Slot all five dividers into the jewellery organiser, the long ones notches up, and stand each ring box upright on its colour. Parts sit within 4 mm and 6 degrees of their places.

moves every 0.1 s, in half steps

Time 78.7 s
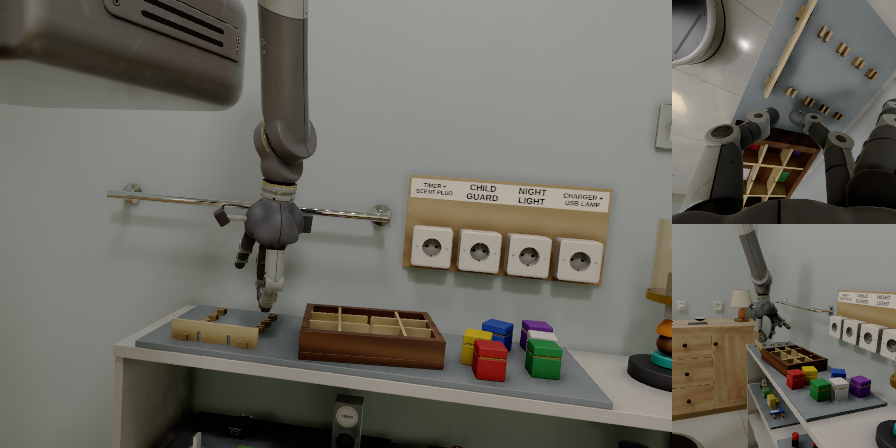C506 R472558478492598516475482595012t500481676i530625657m500517678r470625657e471401425

R439500486503552505500
R441504487503550505500
R444512489501544506500
R459524491501528506500
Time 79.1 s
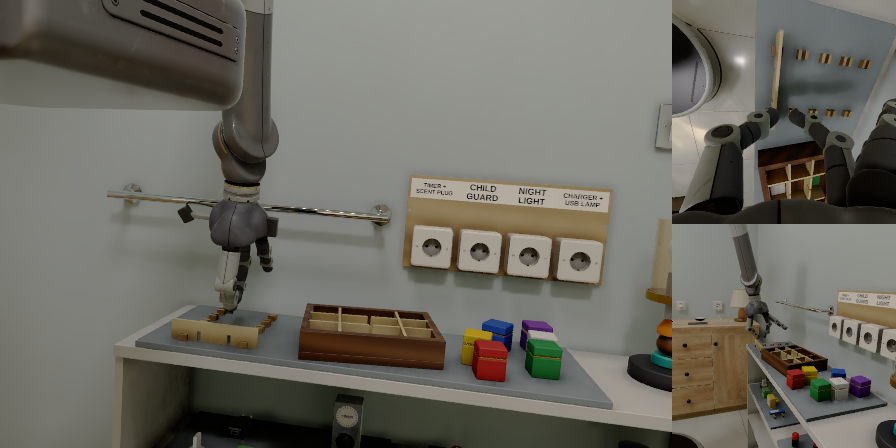C506 R459560475495598521513480597012t500481676i530625657m500517678r470625657e462400426

R478530495
R493520497
R498508499500500500500
R498500500
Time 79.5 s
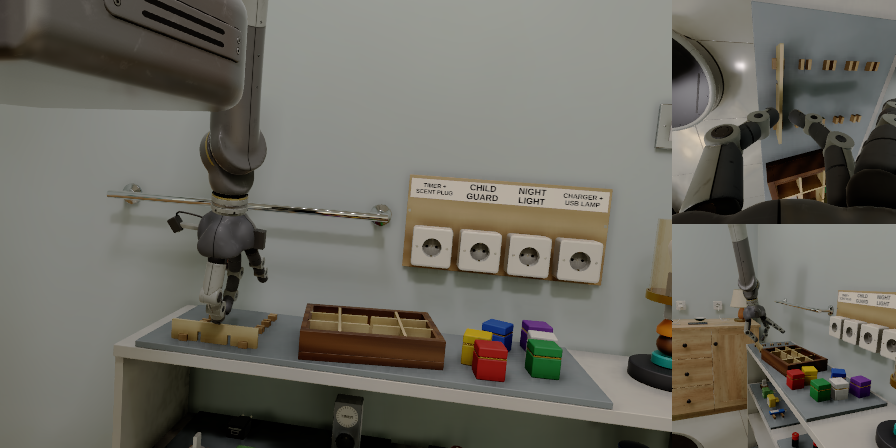C506 R456564474495598522518480596012t500481676i530625657m500517678r470625657e463403428

hold
hold
hold
hold
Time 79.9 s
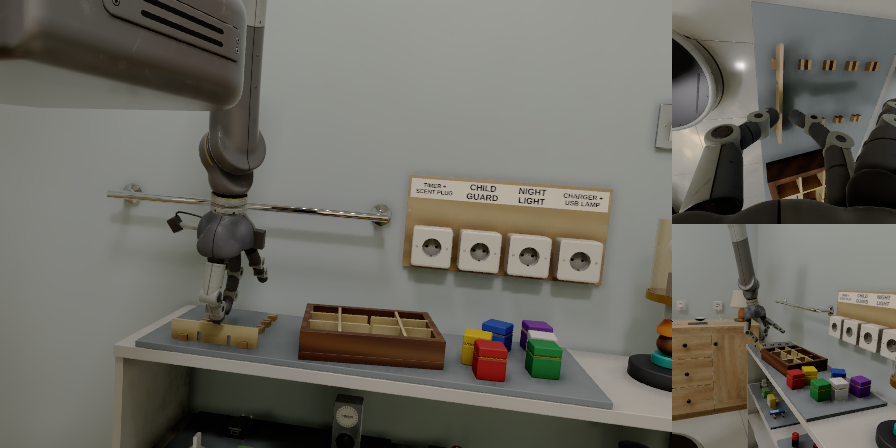C506 R456564475495598522518480596012t500481676i530625657m500517678r470625657e462403428

R500508500
R502518500
R502526500502500500500
R500526500
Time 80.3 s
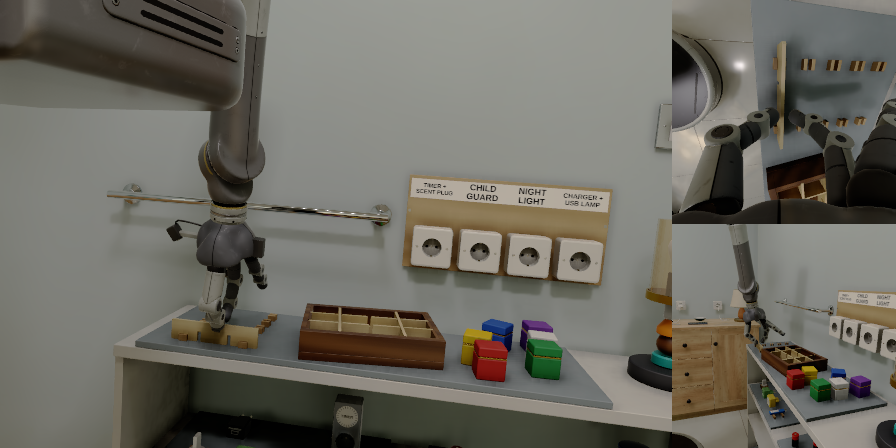C506 R456568474495597522518479596012t500481676i530624657m500517678r470625657e464406429

R500522500
R500516498t500504500m500496500
R500510498m500495500
R502504500t500504500
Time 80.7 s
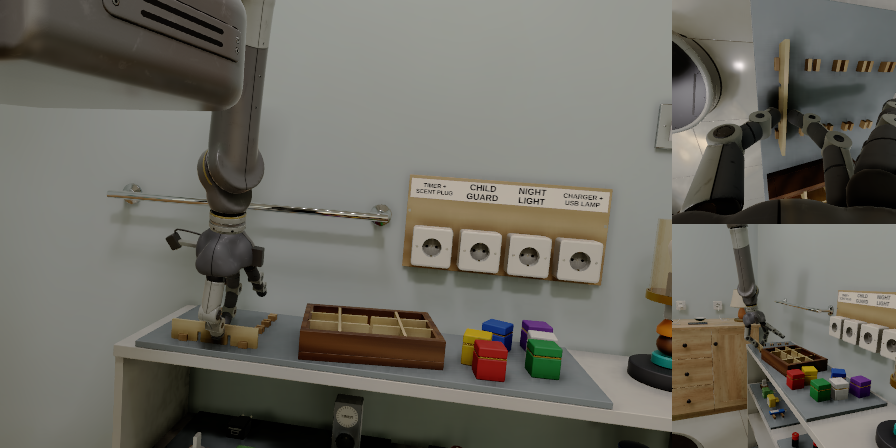C506 R456571474495597522518479596006t500484676i530625657m500513678r470625657e466409430

Rt500504500m500495500
R500500500t500504500m500495500
Rt500499500m500498500
Rt500508497i500498501m500487494r500498502
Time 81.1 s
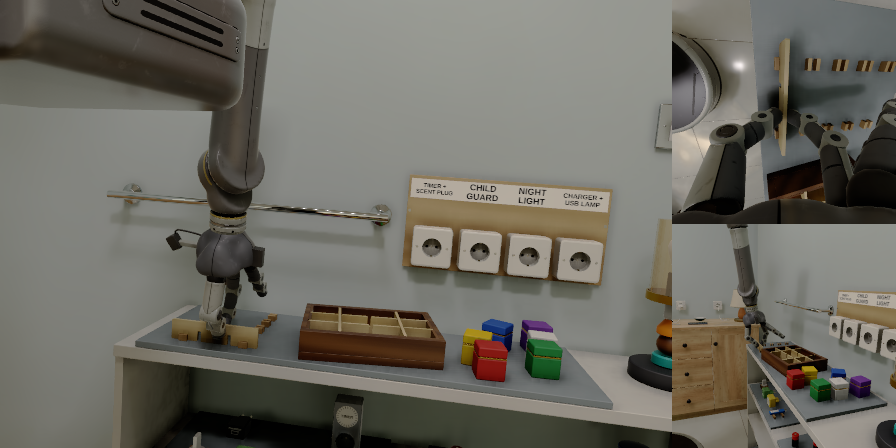C506 R456571474495597522518479596003t500486676i530624657m500511679r470625657e466410430

R500498500t500517492i500495504m500473485r500494505
R500486500t500524487i500493506m500464478r500493506
R500472500i500492506m500466479r500492506
R500464500500508500500t500523488i500492506m500465479r500492506
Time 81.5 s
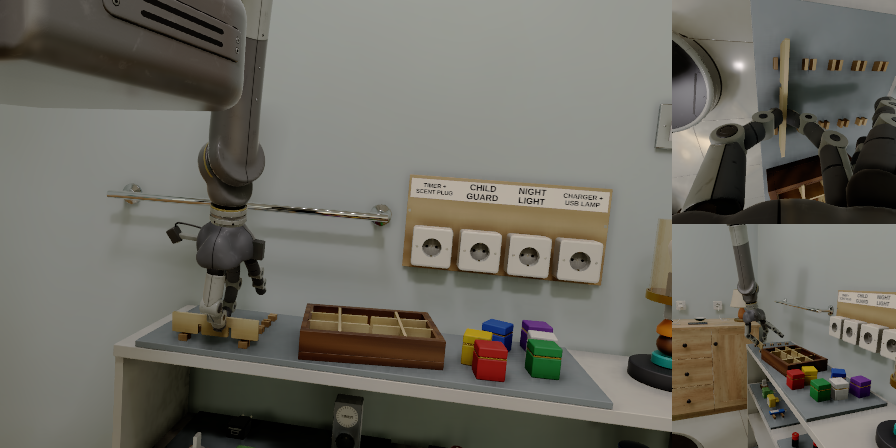C506 R456567474495597523519479596000t500488675i530616664m500509677r470617663e465407429

R502462501498518500500i500492506r500492506
R517454502497530503500i500492505r500492505
R536450504497542503500i500492505r500492505
R561458506497550503500i500492505r500492505e456474488
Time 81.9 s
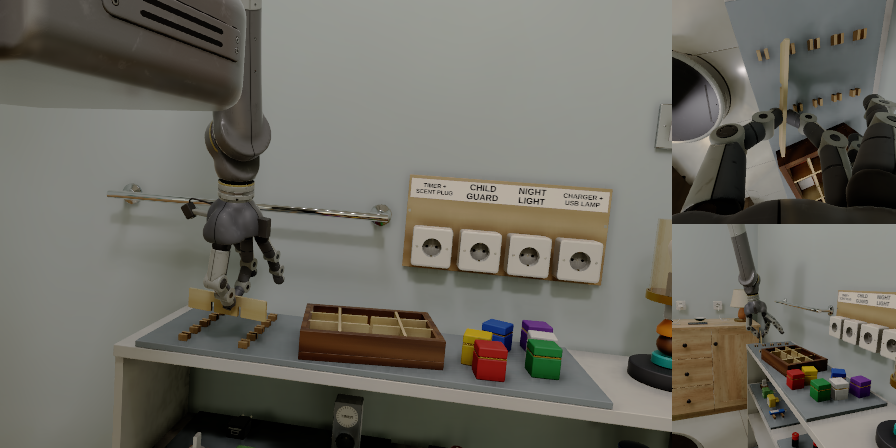C506 R462557475499598521544481588000t500488675i530607670m500509677r470607670e458398426

R578472510497554503500i500492505r500492505e462488495
R588484514499554502500i500492505r500492505e474504502
R591494511500554502500e480514509
R591498510500554500500e482522512
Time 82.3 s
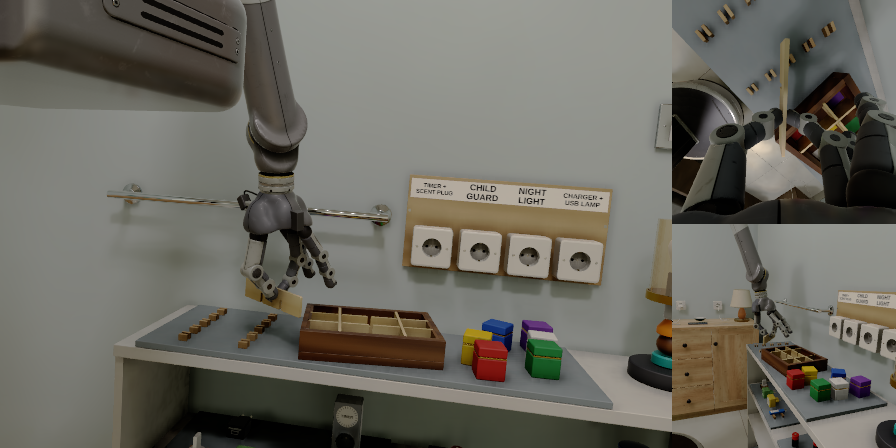C506 R481554478505598520576483563000t500488675i530599675m500509677r470599675e452398426

R589498510500554500500e485528516
R591500511502554500500e488532517
R591500511504556499500e490536519
R591502510506556501500e494538518
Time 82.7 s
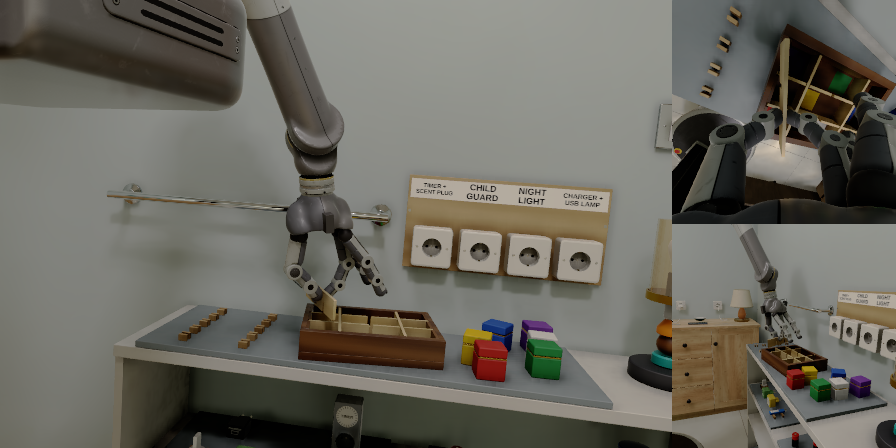C506 R501554480512598517595484525000t500488675i530598675m500509677r470599675e450405430

R589502510506552501500e500540516
R582504509504542499500e510540516
R574506509503530497500e515534513
R553510506503516497500e519526510
